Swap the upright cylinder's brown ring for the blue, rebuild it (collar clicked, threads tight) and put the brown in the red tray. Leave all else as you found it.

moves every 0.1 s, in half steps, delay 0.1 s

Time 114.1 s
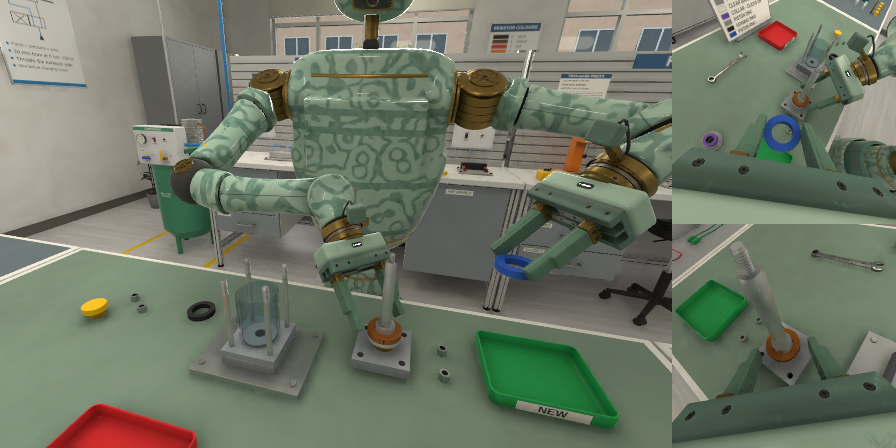C521 R520576340539567436414500448064e431539400 L555546332427567486481500598047e645510392

R505500490
hold
hold
R500500502500500500460
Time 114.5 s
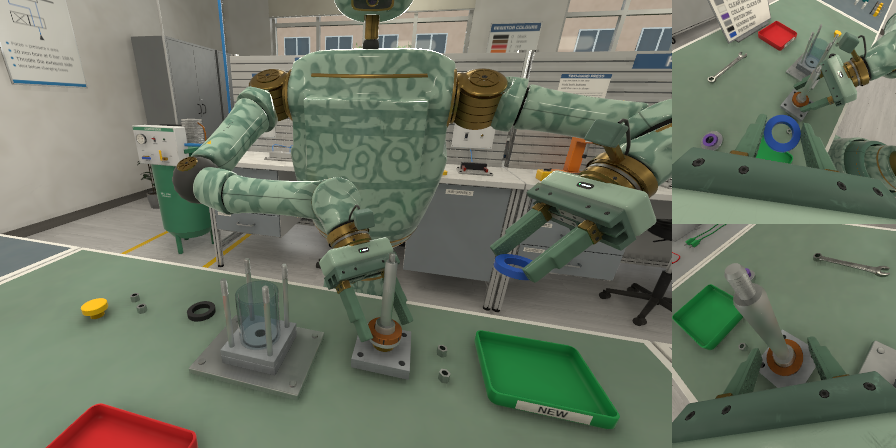C521 R522576338539567436414500448064e432539399 L555546332427567486481500598047e645510392

R500500502500500500460
R500498502500500500460
R500498500500500500490
R500498500500500500490
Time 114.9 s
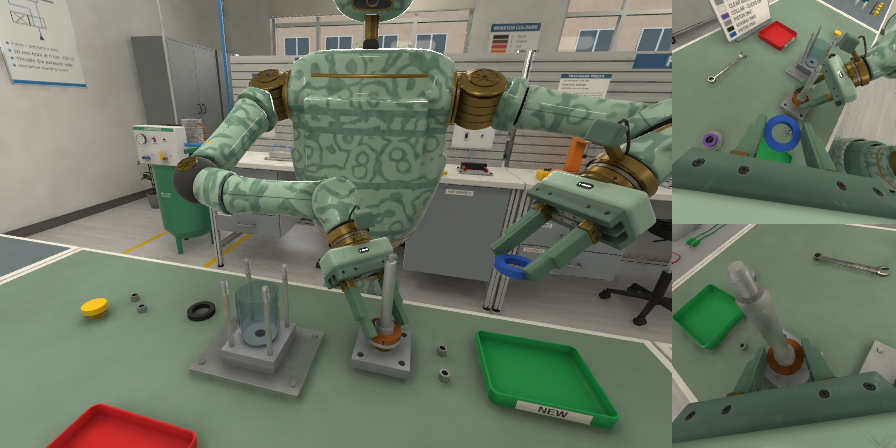C521 R522576338539567436414500448048e432539399 L555546332427567486481500598047e645510392

R500500502500500500490
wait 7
R500500500
hold
hold
R500482500 L487488513
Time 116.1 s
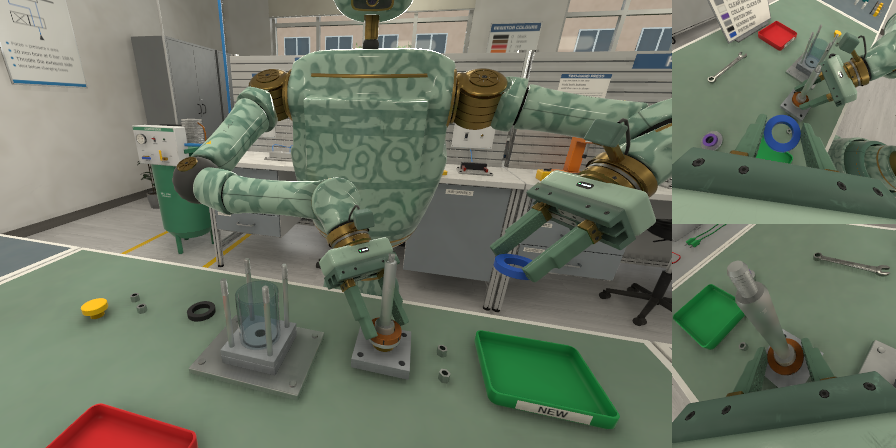C521 R522576338539567436414500448048e432539399 L555546332427567486481500598047e645510392

R500462500 L469474526
R500440500 L452458538
R500428500 L442450547
R500424500 L452458540
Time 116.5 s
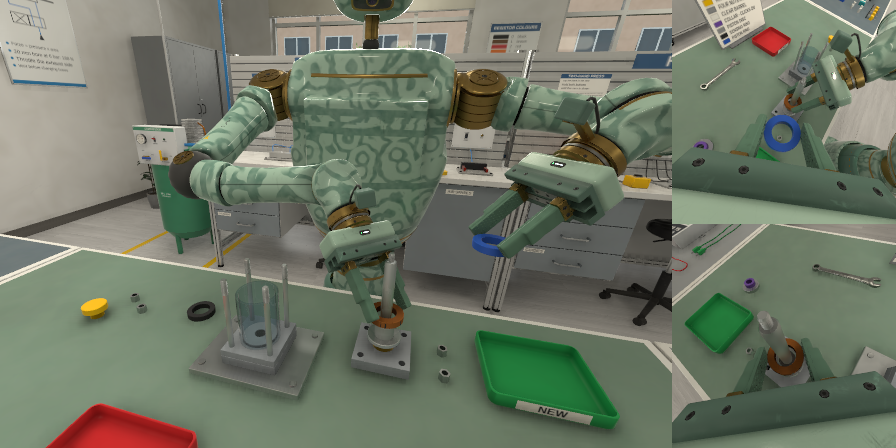C521 R521565338539567436414500448048e432534397 L546539339427567486481500598047e643509390

R502422500e499456478 L469474526
R502422502e501452478 L487488513
R502422500500502500500e501452480 L496496504
R498424498
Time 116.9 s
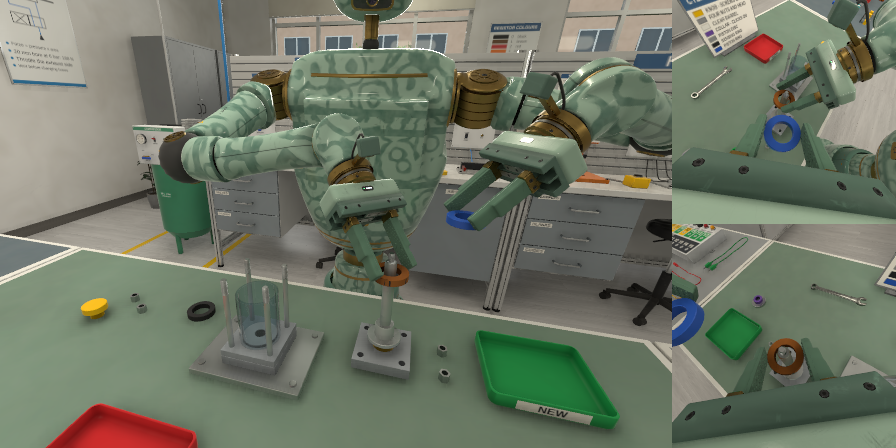C521 R522548338538567436414500449048e432524392 L542535342427567486481500598047e642509388

R492432494
R469456484500502500500
R444484469500506500500
R422504456500508500500
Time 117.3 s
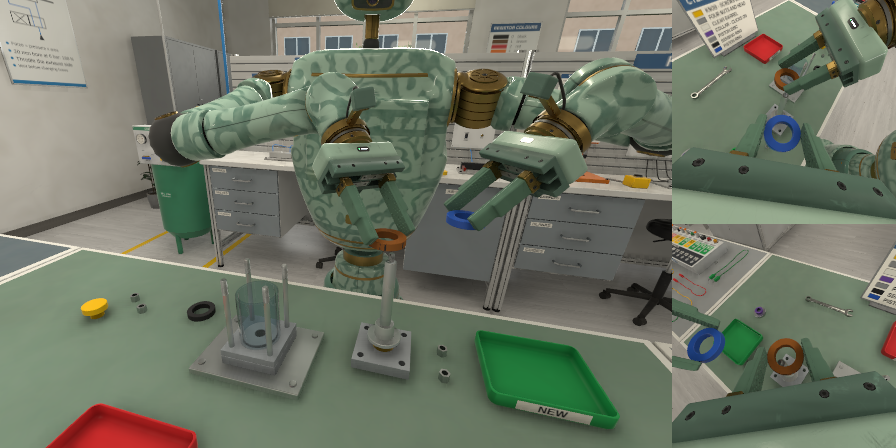C521 R515539334537567435413500451048e428518392 L542535342427567486481500598047e642509388

R411518450500508500500
R407520449500510500500
R407520449500510500500
R407522449500510500500
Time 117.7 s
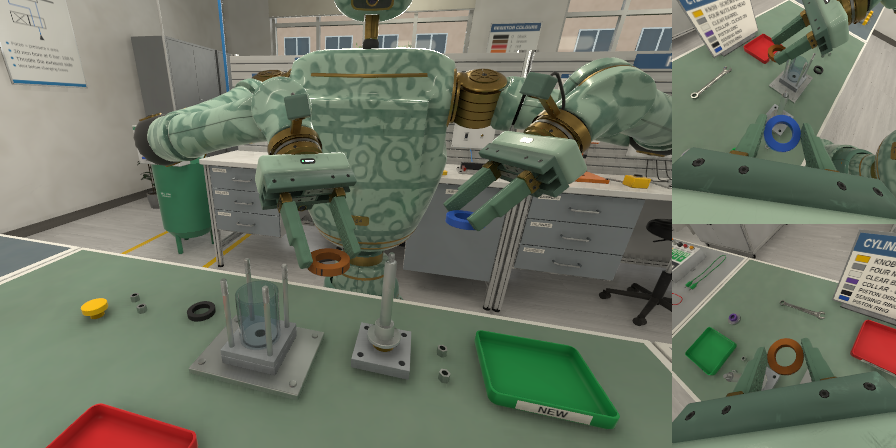C521 R496543322532567433410500456048e418520398 L542535342427567486481500598047e642509388

R405522449498510500500
R405520449498510500500
R407520449500510500500
R407520449500510500500
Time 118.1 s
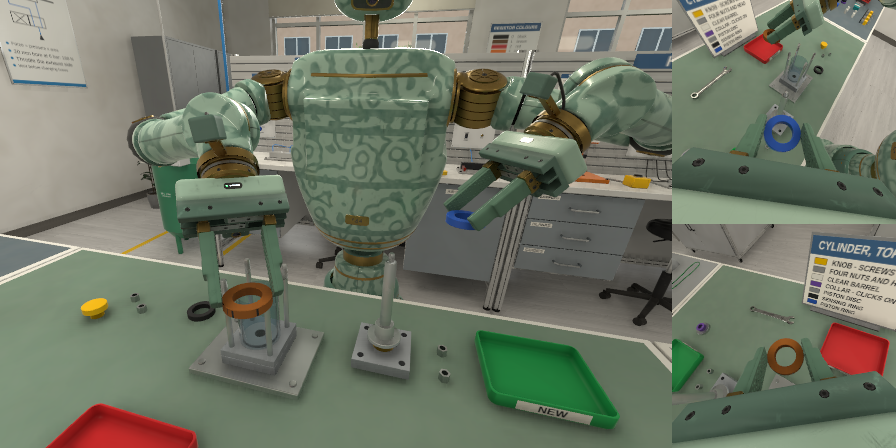C521 R476548310528567431407500463048e413521402 L542535342427567486481500598047e642509388

R407520449500510500500
R407522451498510500500
R412528452498508500500
R422546456500508500500
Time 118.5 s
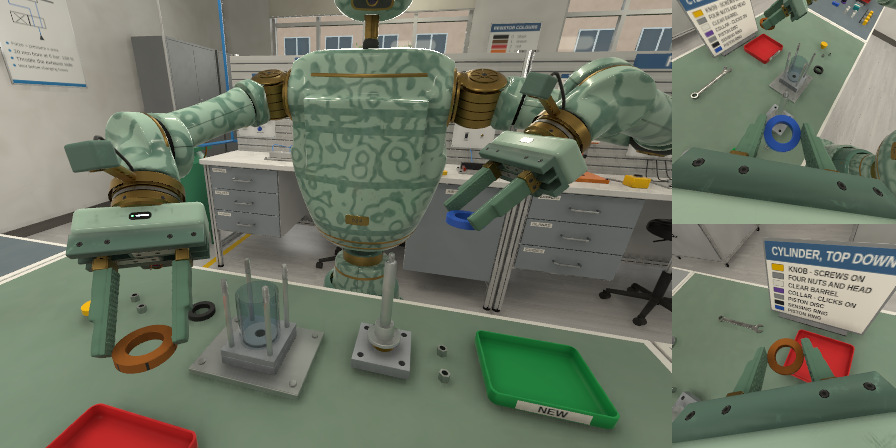C521 R456554299523567429405500469048e412521403 L542535342427567486481500598047e642509388

R436564463500508500500
R459578478
R482580491
R496564498
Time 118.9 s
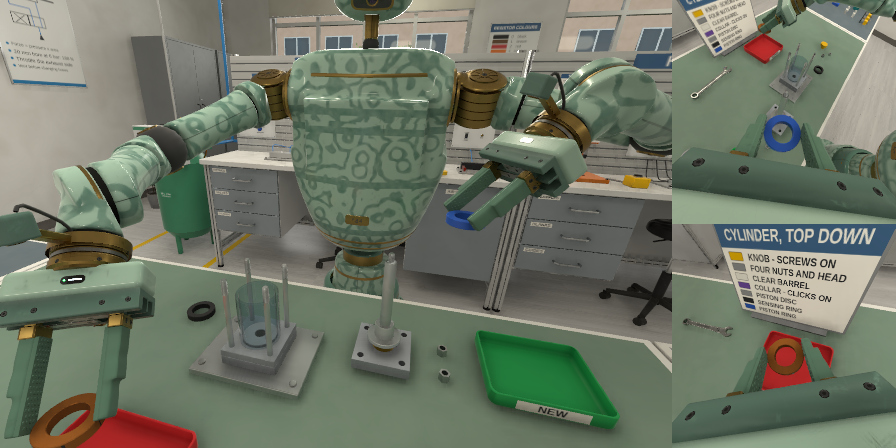C521 R446570293521567429404500472048e416527402 L542535342427567486481500598047e642509388

R502540500
R500518502
hold
hold
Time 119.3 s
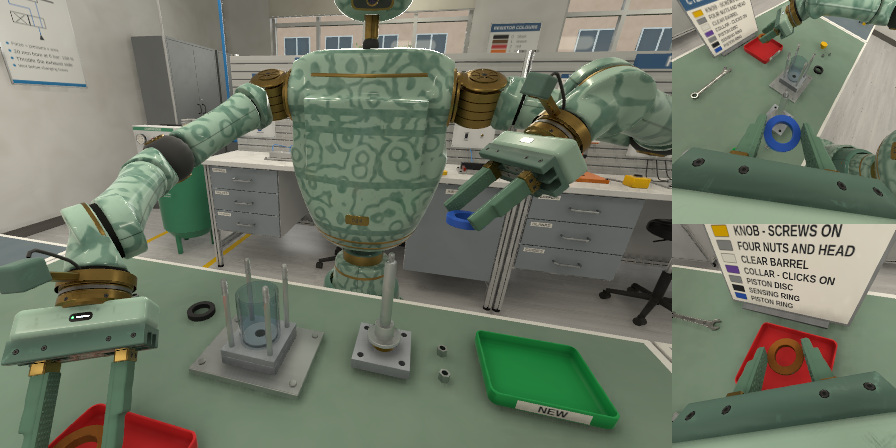C521 R446575293521567429404500473048e418529402 L542535342427567486481500598047e642509388

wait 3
R502498500
hold
hold
R500498502
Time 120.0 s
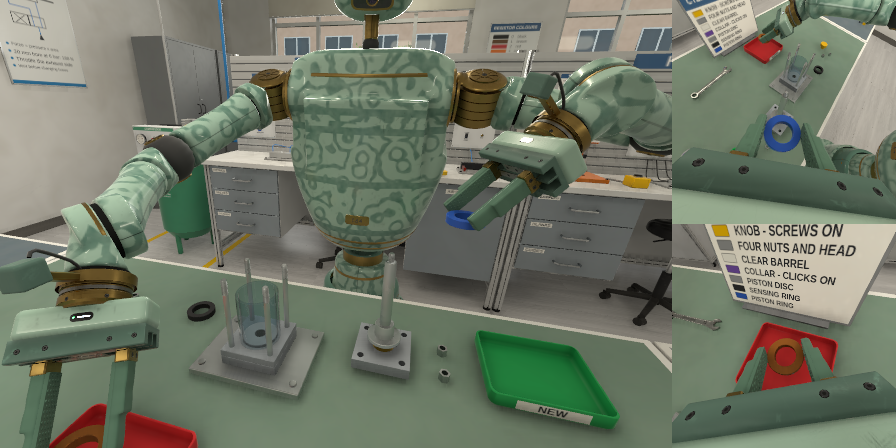C521 R446575293521567429404500473048e418529402 L542535342427567486481500598047e642509388

Re496494498
hold
hold
R502514502 L484500499
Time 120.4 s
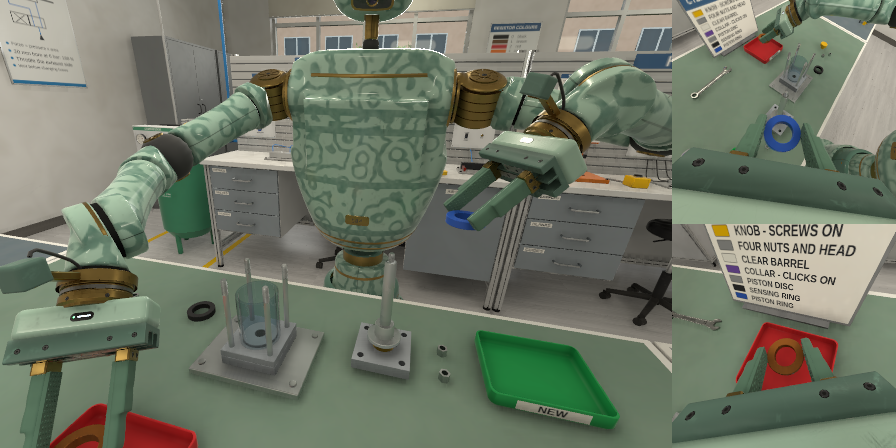C521 R446575293521567429404500472048e418529402 L542535342427567486481500598047e642509388

R504532504 L464504496
R504544506 L435508489
R504544506 L415514486e437524437
R502536504 L411520486
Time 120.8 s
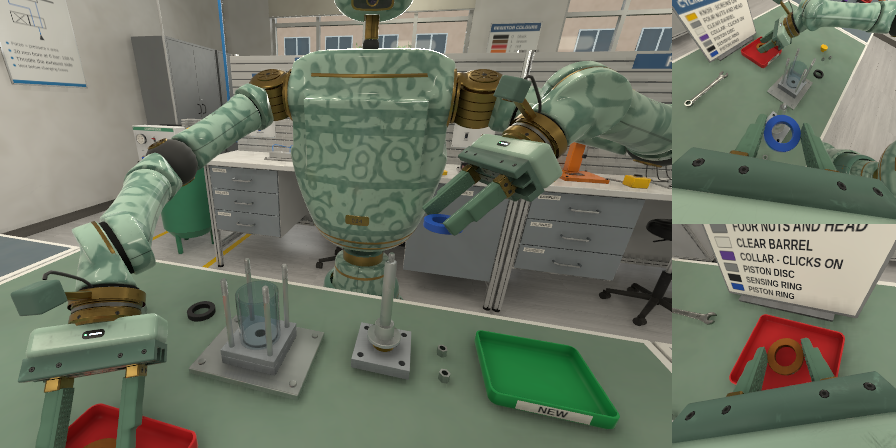C521 R447584294521567429404501473048e420532402 L529537340427567486481500598047e633513378

R500522504500500502516 L425528488
R502508502 L454550494
R502502502500500500500 L480572499
L496582500
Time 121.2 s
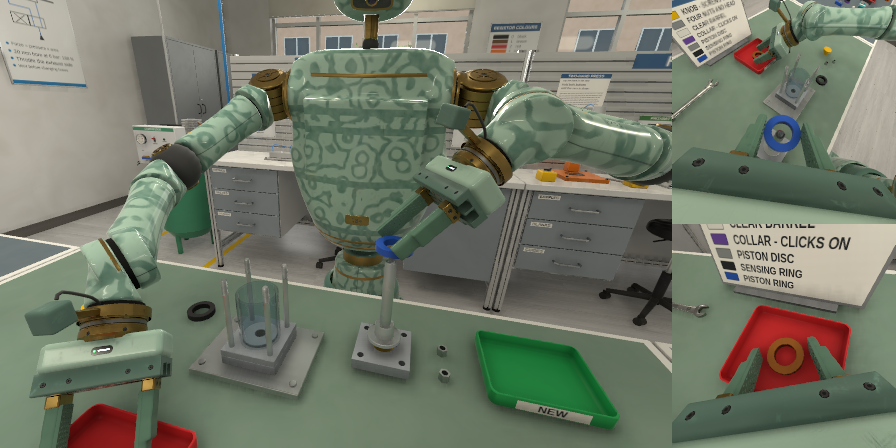C521 R448587294520567429404500472064e421533402 L518548338427567486481500598047e624520372

R500496502 L500584502
R500482502 L502582502
R500466502 L500574502
R499452512 L500556502
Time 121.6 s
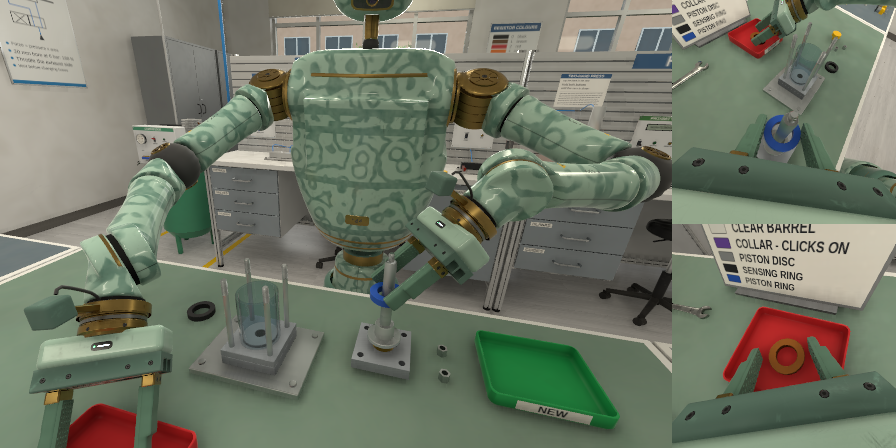C521 R448583294520567429404500473064e420532403 L518566338427567486481500598047e623529375

R497450528500496500503 L500536502
R497468558500492500500 L502516502
R496490584500490500500
R495502600500490500500
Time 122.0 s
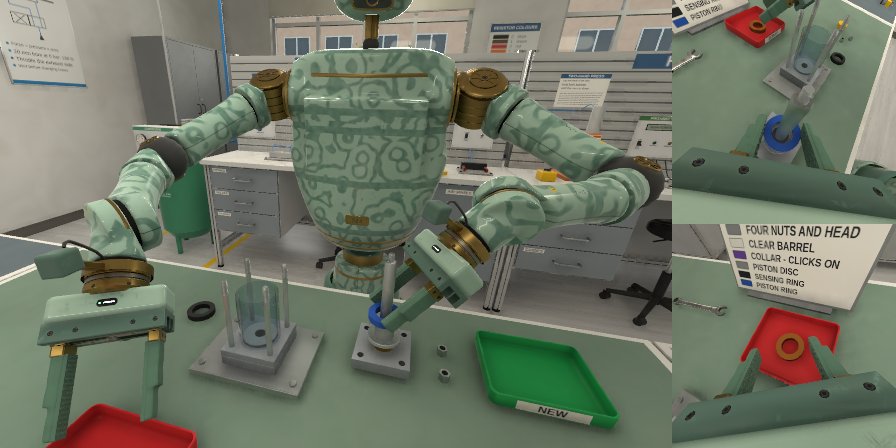C521 R446576306523567429405499468067e408531412 L518571338427567486481500598047e623531376

R495506604500490498500e438496579
R495508604502488498500
R495508604502488498500
R495508606500488500500
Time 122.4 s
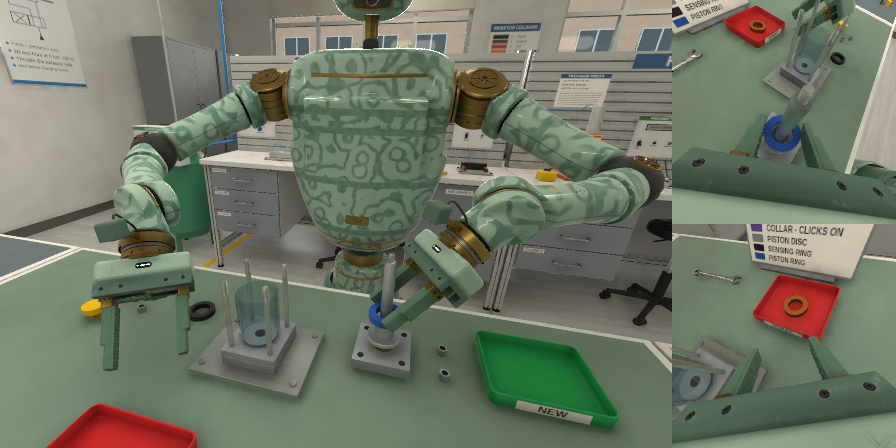C521 R445577328529567431408500461067e396530429 L518571338427567486481500598047e623531376

R495506606500488500500
R495506604502488500500
R495508604502488498500 L500500500
R497508596500488498500
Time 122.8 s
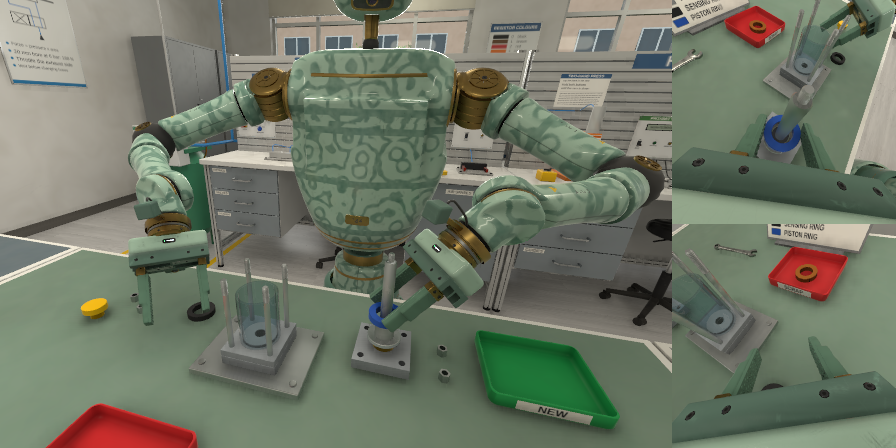C521 R443579350534567434411500454067e388525447 L518571338427567486481500598047e623531376

R496506586500490500500
R497504562502492500500
R500502538
R501500518
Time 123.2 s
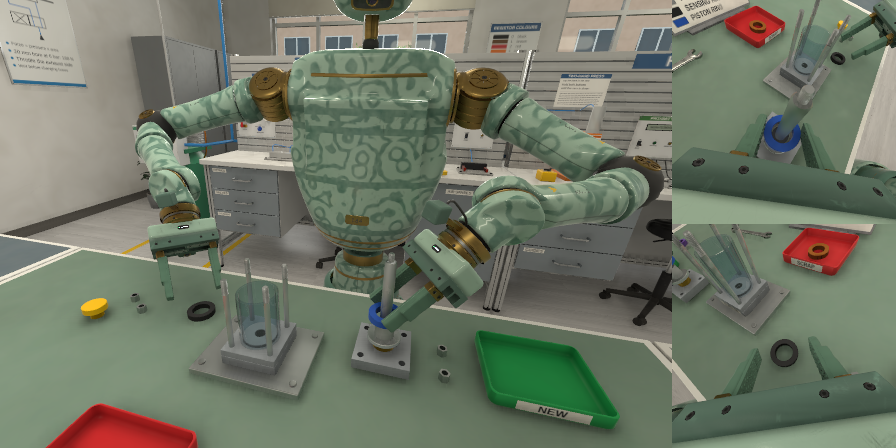C521 R442579364538567436414500449067e385519457 L518571338427567486481500598047e623531376

R500500508500498500500
R500500502
hold
hold
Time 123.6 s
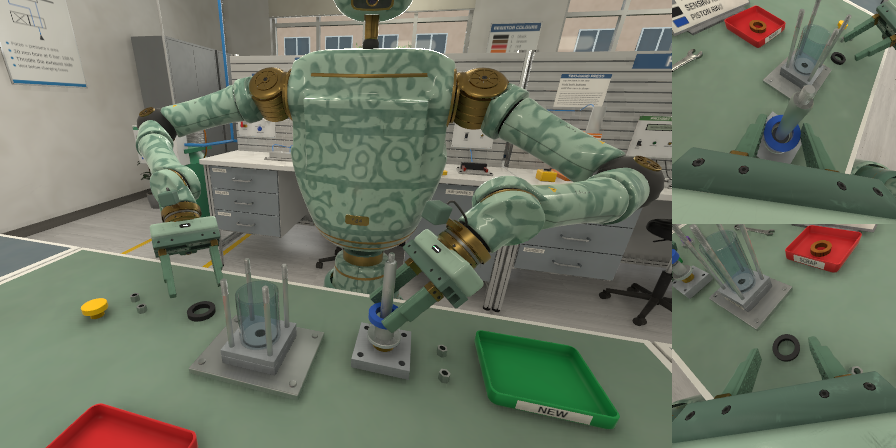C521 R442579364538567436414500448067e385518458 L518571338427567486481500598047e623531376

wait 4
R500500500
hold
hold
R500500502
hold
R500500500
R504508494 L500504500
R509516486 L500510500
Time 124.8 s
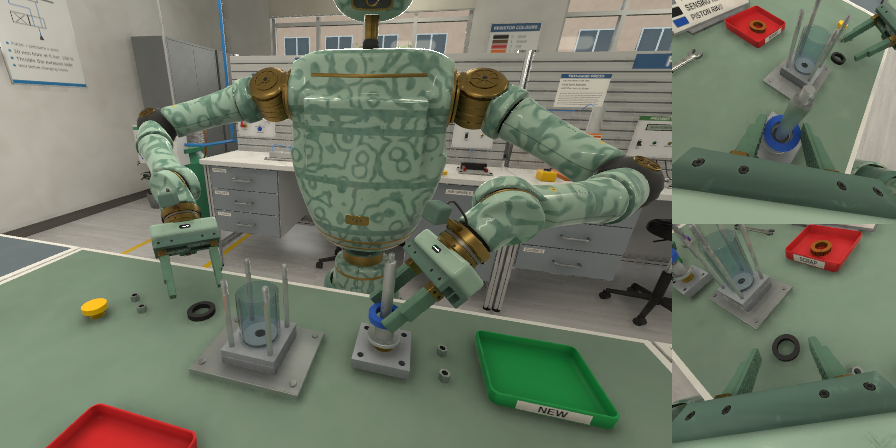C521 R443580364538567436414500448067e385519457 L518571338427567486481500598047e623531376

R511524481 L500512500
R511528481 L500512502
R507524486
R506516492 L500500502500500502500
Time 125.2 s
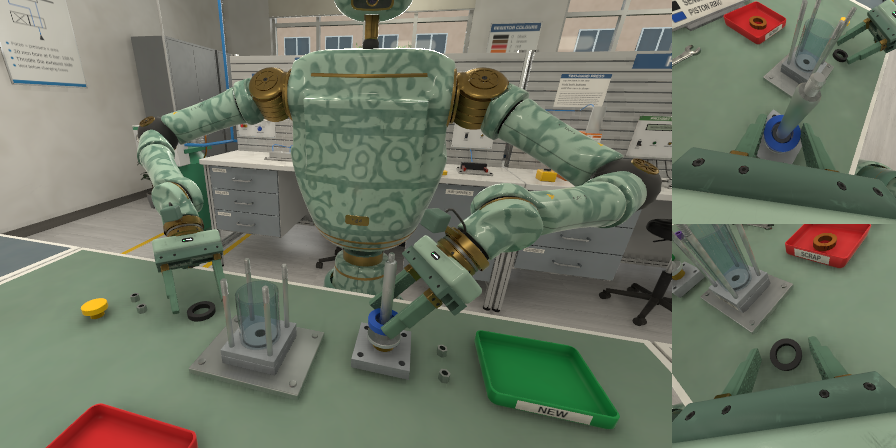C521 R445586360538567436414500448067e387525453 L518574338427567486481500598047e622532377

hold
hold
hold
R500500500500500500460
R500500500500500500460
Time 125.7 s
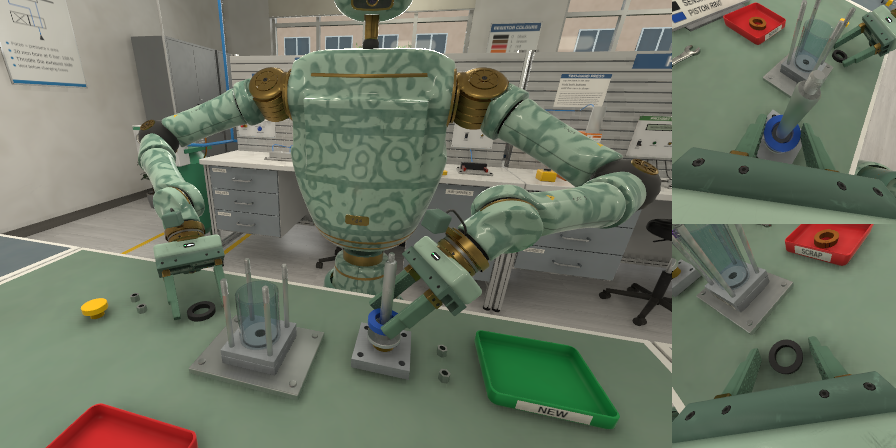C521 R445587360538567436414500449067e387525452 L518574338427567486481500598047e623532377

R500498500500500500460
R500498500500500500460
R500498502500500500490
R500500502500500500490
R500500500500500500490
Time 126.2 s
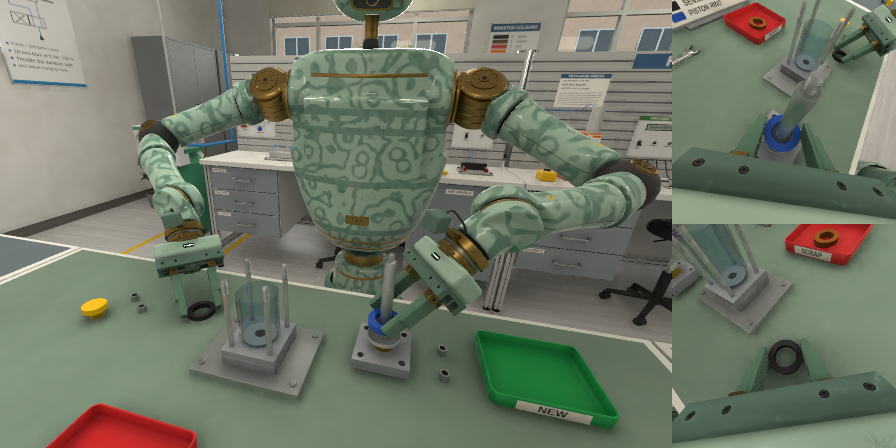C521 R445587360538567436414500449044e387525452 L518574338427567486481500598047e623532377

hold
L500500500
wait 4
R500480502 L500508502
R502460502 L500518502
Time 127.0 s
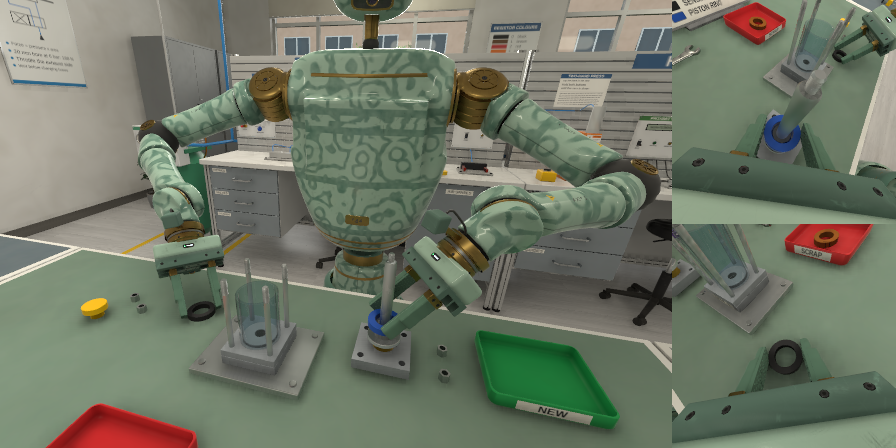C521 R445587360538567437414500448044e387525452 L518574338427567486481500598047e622532377

R506440500 L500518500
R512426499 L500516500500500500516
R522418499
R532418498
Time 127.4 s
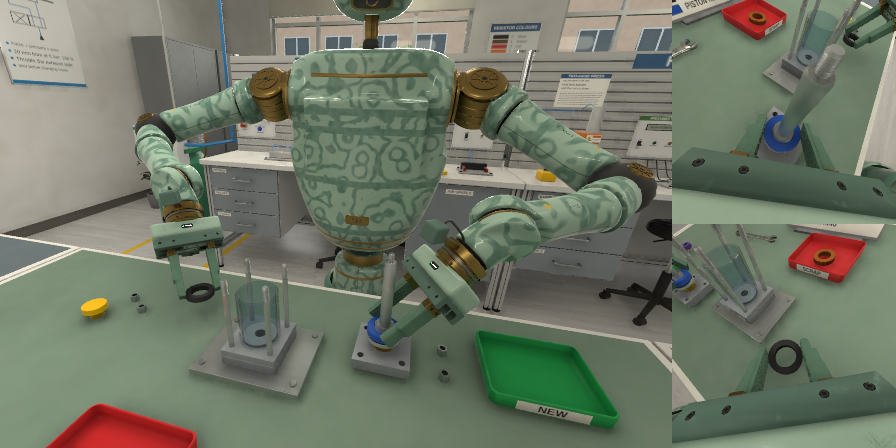C521 R447573360538567436414500449044e385519453 L518578338427567486481499598063e622534378

R548422498
R562426497 L502498500
R576434494e511506439 L514492503
R586442492 L530486505
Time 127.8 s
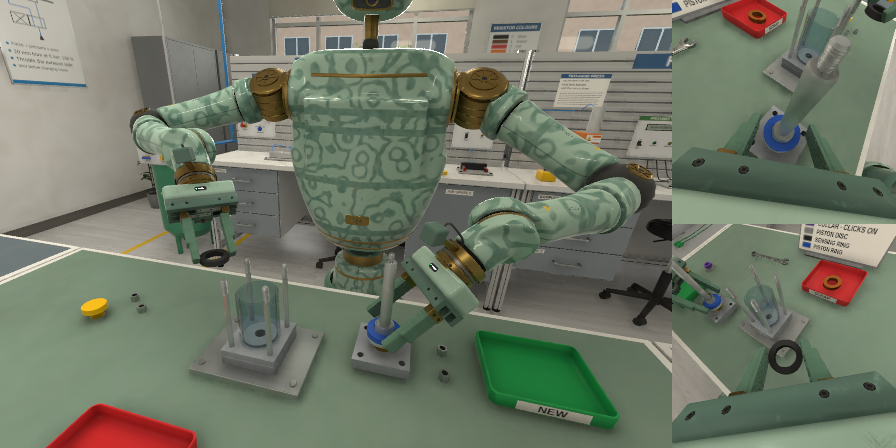C521 R458556359538567436414500449044e387519444 L518578338427567486481500598063e623533378

R591452487 L552482495500496500500
R595458485 L569482481500494500503
R597462487498500500500 L576492458500490500500
R598462493 L573504438500486500500
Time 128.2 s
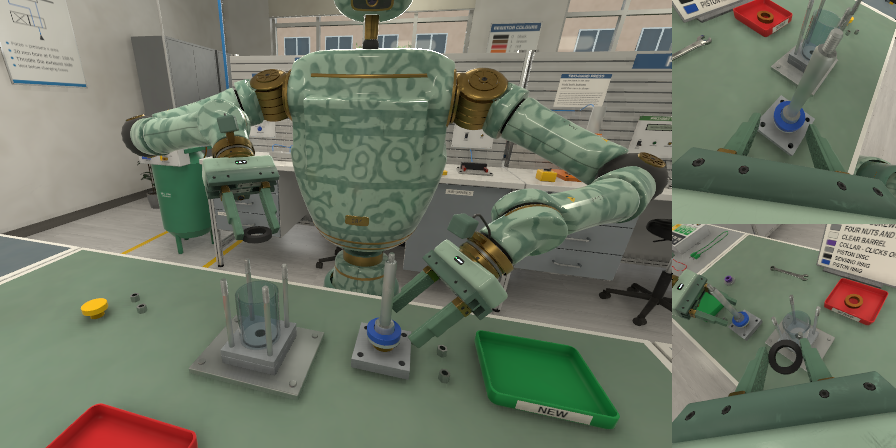C521 R478546357538567437414500448044e396523423 L530574335427567483478500597066e632528383

R596462501 L571510430500482500500
R596462507 L573510428500482500500
R589464510 L573510428500484500500
R578468508 L573510428500482500500
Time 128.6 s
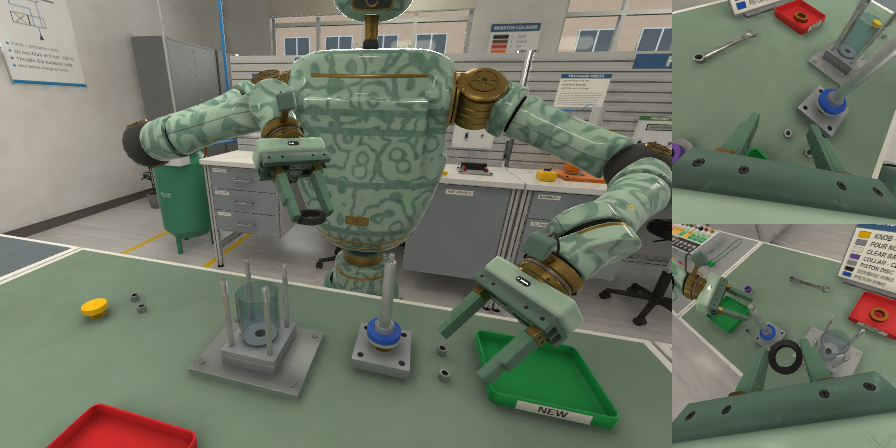C521 R499538358538567436414500449044e411522404 L546576321430567475466500594066e634526385

R556476505 L573510428500482498500
R534486502 L573508430500482498500
R514492501 L565508437500484500500
R504496502 L557508443500486500500
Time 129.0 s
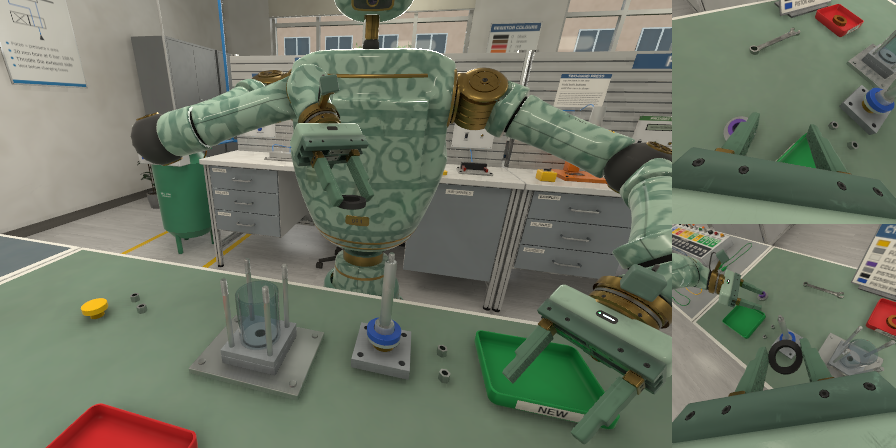C521 R509534358538567436414500449044e419519397 L563578305434567466454499589066e634526385

L542506460500490500500
L525502477498494500500e498496494
L511502489
L504498498500498498500
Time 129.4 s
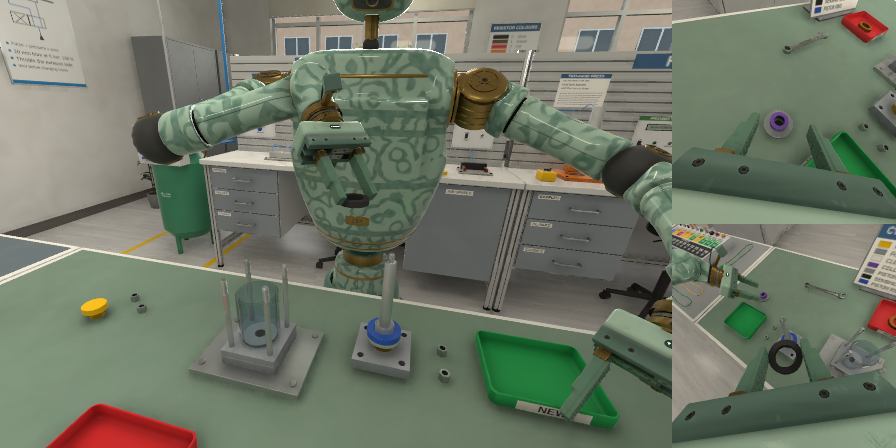C521 R509534359538567436414500448044e419519396 L571579298436567462449500586066e633526383

hold
hold
R500500500
hold
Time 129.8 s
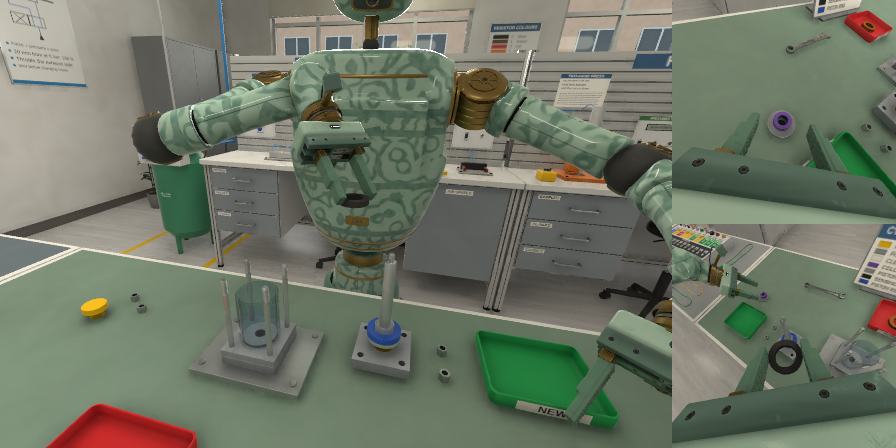C521 R509534359538567436414500448044e419519397 L571579298436567462448500586066e633526383

hold
hold
R507502488 L492508496
R518504469 L484520491
R531510444 L477530487
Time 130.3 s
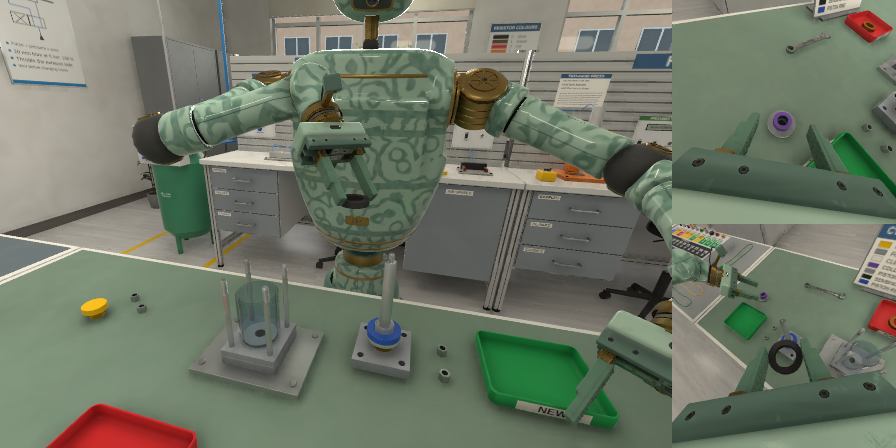C521 R511535357538567436414500448044e421520395 L570581297436567462448500586066e631527382

R542514426 L477532489
R542520426 L484526493
R537530436 L490518496498500500460
R522550463498500500500 L496508498498500500460
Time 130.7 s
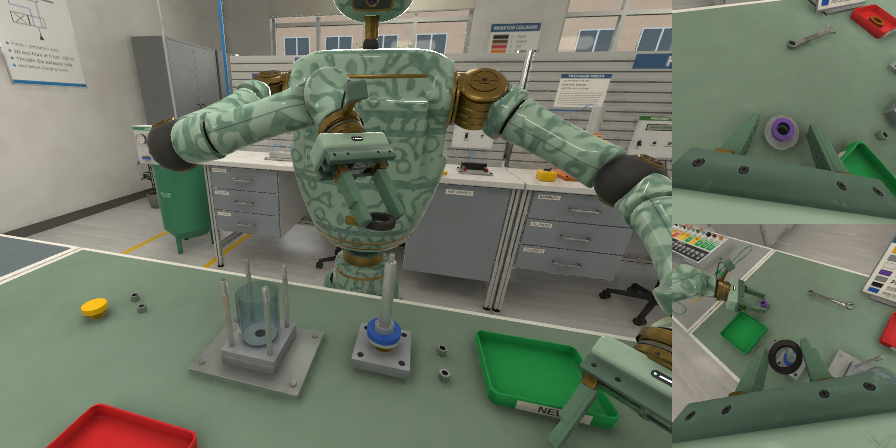C521 R519539342538567437414500448044e431523391 L566587295436567462448500586064e627531380

R509572486 L498500500500500500460
R500584496 L500500500500500500490
R498586500e497544524 L500498500500500500490
R498580502e497538522 L500484502500500500490
